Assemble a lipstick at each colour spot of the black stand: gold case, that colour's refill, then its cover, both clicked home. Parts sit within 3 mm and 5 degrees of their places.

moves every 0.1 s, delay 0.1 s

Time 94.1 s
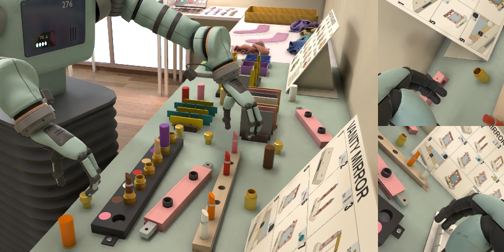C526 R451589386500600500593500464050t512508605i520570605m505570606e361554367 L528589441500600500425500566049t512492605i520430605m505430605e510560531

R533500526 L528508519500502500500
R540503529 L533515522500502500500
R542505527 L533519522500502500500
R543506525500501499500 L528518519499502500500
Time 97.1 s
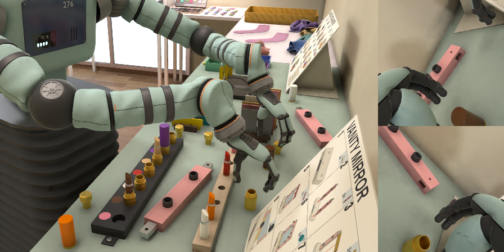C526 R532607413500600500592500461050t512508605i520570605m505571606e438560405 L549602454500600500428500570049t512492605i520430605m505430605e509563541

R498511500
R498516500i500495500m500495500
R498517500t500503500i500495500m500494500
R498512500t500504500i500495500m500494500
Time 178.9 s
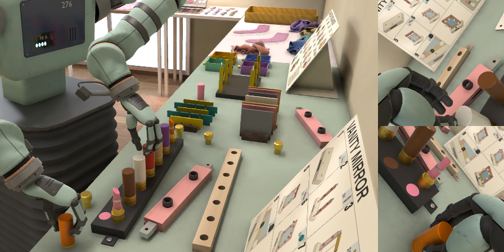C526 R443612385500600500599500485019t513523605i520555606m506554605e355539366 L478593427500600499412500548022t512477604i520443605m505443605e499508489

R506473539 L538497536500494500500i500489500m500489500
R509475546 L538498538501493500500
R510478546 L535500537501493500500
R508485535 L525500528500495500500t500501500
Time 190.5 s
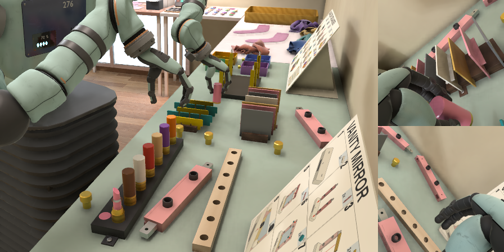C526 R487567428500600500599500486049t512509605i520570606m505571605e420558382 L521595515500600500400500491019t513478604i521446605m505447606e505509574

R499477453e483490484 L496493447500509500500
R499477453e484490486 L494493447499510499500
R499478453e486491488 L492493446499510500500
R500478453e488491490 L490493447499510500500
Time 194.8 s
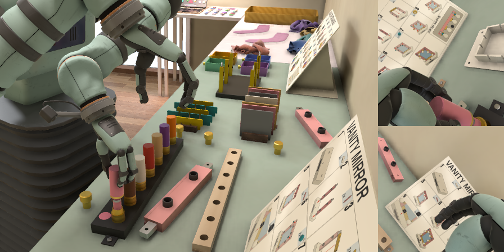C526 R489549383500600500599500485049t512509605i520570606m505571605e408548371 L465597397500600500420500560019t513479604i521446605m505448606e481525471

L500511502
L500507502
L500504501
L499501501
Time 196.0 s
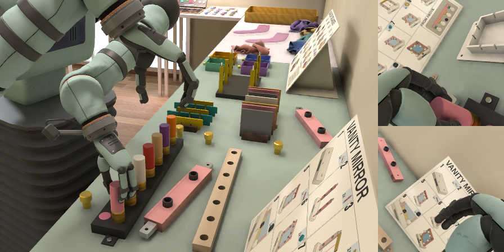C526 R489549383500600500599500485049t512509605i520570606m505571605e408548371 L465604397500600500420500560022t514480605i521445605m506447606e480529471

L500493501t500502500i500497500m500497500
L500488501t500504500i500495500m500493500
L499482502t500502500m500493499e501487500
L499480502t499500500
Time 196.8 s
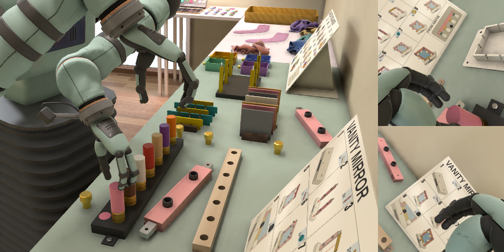C526 R489549383500600500599500485049t512509605i520570606m505571605e408548371 L464595397500600500420500560032t513483605i520439605m506438605e481522471

hold
L500499501t500498500m500501500
Lt500495500i500504500m500505500
L500500501t500495500
Lt500495500i500504500m500505500
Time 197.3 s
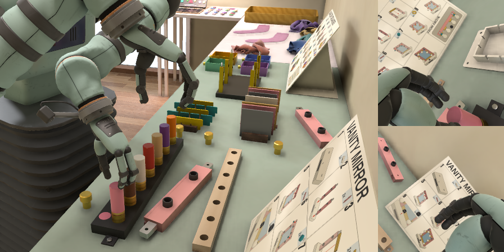C526 R489549383500600500599500485049t512509605i520570606m505571605e408548371 L464595396500600500420500560027t513480605i520441605m506441605e481523471

L500500502t500496500i500504500m500505500
Lt500496500i500504500m500505500
Lt500496500i500504500m500505500
L499500501t500496500i500504500m500505500
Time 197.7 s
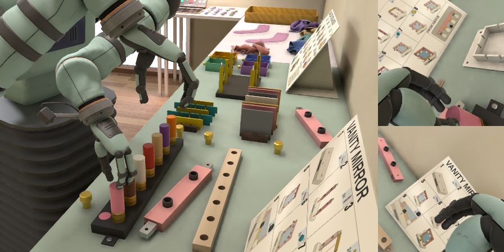C526 R489549383500600500599500485049t512509605i520570606m505571605e408548371 L464595396500600500420500560016t513475605i520445605m506447605e481523471

L499501501t500495500i500504500m500505500
L500502502t500496500i500504500
L500504502t500498500m499500500
L500507502t500496499m500502500
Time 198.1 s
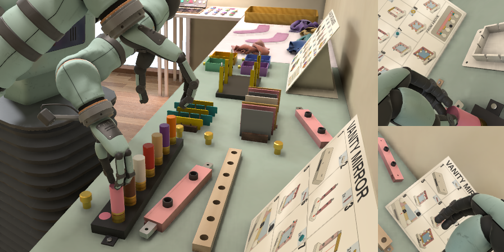C526 R488548383500600500599500485049t512509605i520570606m505571605e408548371 L464596396500600499420500560007t513470605i520450605m505452605e481524471

L500509502t501493498i500502499m500502500
L500510501m500502500
hold
Lt502494498
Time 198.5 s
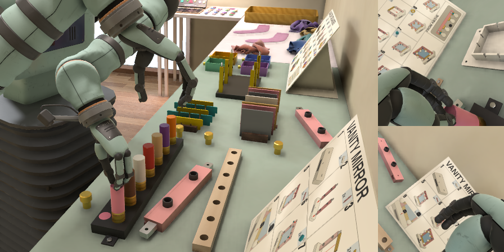C526 R488548383500600500599500485049t512509605i520570606m505571605e408548371 L464597397500600499420500560004t511469604i521448605m505456603e480525471

Lt502493498i499505499
Lt502491497m500501500
L502507502i499505498m500500501
L502496504t502498499i499499499m500494501
L504485508t501512501i501489500m501482502
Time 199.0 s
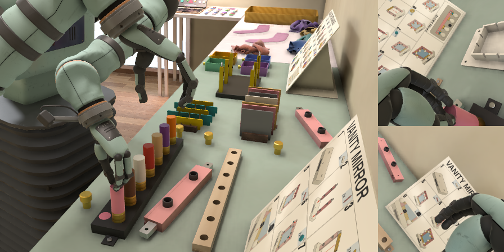C526 R488549383500600500599500485049t512509605i520570606m505571605e409548371 L464597397499600500420500560004t512469604i521448605m505456603e481524471

L511478522t501523501i500483500m500479501
L517478538t500522501i500483500m500483501
L522481546t500514500i499490500m500488500
L524484549
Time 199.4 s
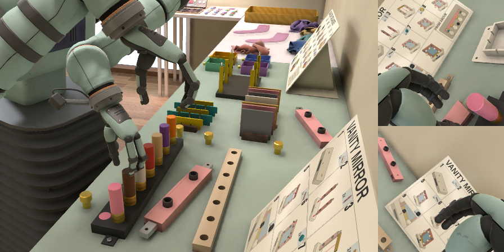C526 R489549383500600500599500485049t512509605i520570606m505571605e408548371 L470589408500600499420500560042t513488605i520432605m505435605e493514481

L525487549
L526488548
L526488548e524484542
L525489548
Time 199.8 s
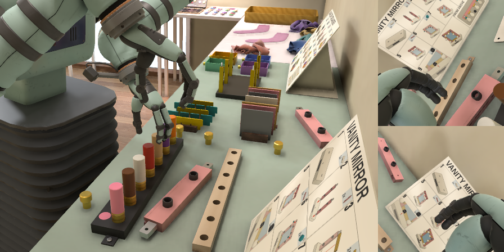C526 R489549383500600500599500485049t512509605i520570606m505571605e408548371 L481584429500600499420500560049t513492605i520430605m505430605e505506499

L525490549
L525491549
L523493546
L521495540
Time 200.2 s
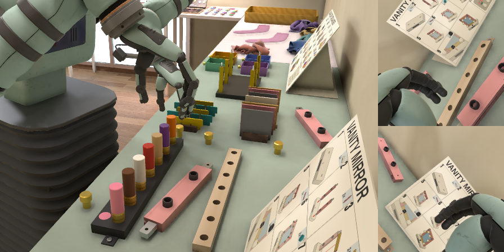C526 R489548383500600500599500485049t512509605i520570606m505571605e408548371 L492580449500600499420500560049t513492605i520430605m505430605e513503522

L515498528
L508501517501500499500
L503501508
L500499502501500500500
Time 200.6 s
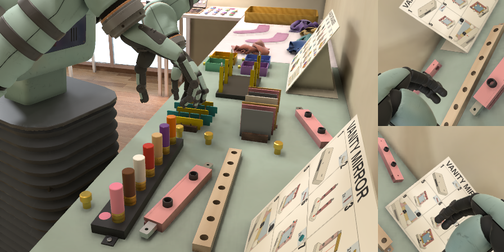C526 R489548383500600500599500485049t512509605i520570606m505571605e408548371 L497580460500600499420501560049t513492605i520430605m505430605e514504533

hold
hold
L500499501
hold
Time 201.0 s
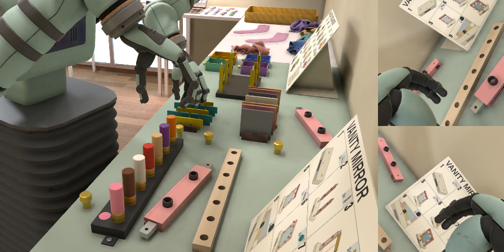C526 R489549383500600500599500485049t512509605i520570606m505571605e408548371 L498580460500600500420500560049t513492605i520430605m505430605e514503533

hold
hold
hold
hold
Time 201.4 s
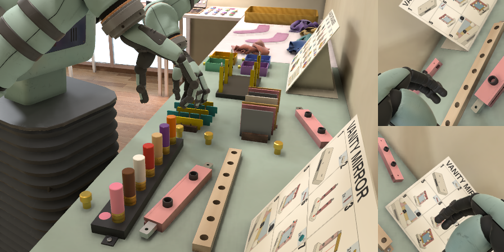C526 R489549383500600500599500485049t512509605i520570606m505571605e408548371 L498580460500600500420500560049t513492605i520430605m505430605e514504533

hold
hold
hold
hold
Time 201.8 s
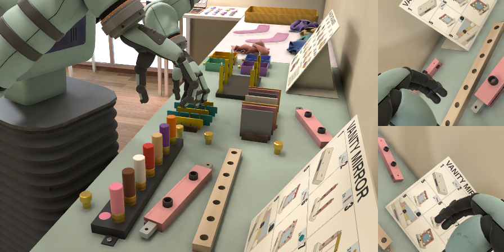C526 R489549383500600500599500485049t512509605i520570606m505571605e408548371 L498580460500600500420500560049t513492605i520430605m505430605e514504533

done
